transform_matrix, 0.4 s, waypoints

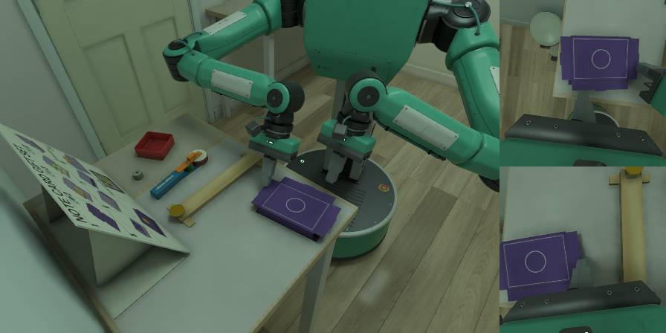R 609 -50 37, 42 -2 -91, -5 -100 0, 0. L 556 98 72, 29 -9 -95, -25 -97 2, 0. Base. Camera 1088 213 598, -61 -39 -68, -50 86 -5
right matrix: 0.907 -0.053 0.417 0.609 -0.048 -0.999 -0.023 -0.050 0.418 0.001 -0.909 0.037; gripper: 0.000
left matrix: 0.925 -0.249 0.287 0.556 -0.232 -0.968 -0.093 0.098 0.301 0.019 -0.953 0.072; gripper: 0.000
base: 0.000 0.000 0.000

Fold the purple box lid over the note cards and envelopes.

right matrix: 0.907 -0.061 0.417 0.609 -0.055 -0.998 -0.027 -0.050 0.418 0.002 -0.908 0.036
left matrix: 0.967 -0.064 0.248 0.561 -0.061 -0.998 -0.018 0.097 0.249 0.002 -0.969 0.055
